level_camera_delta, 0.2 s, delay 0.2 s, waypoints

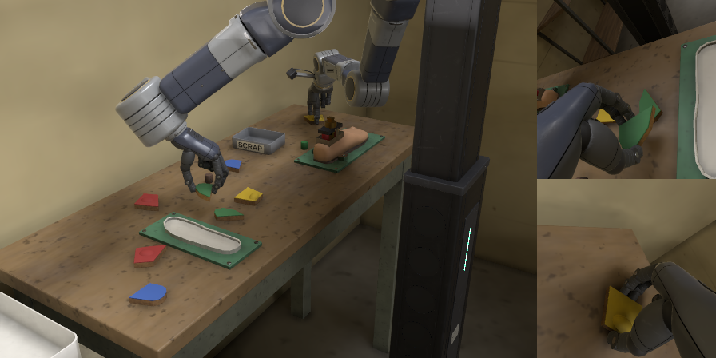R 140 628 1813, 0 100 0, -8 0 100, 50, tips 15 13 125, 24 78 125, 6 78 126, -10 40 66, -22 39 60. L -156 579 1203, 0 100 1, -100 0 1, 33, tips 15 -22 124, 24 -69 126, 6 -70 125, -10 -42 56, -22 -41 51. Base. Camera 645, -1 42 91, 100 2 0

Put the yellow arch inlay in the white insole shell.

R500488500500500500483t501513499i499494500m500493499r500500495l501501495 L442513432500514500486t501488498i499505499m500504498r499500501l501501501 B500500500
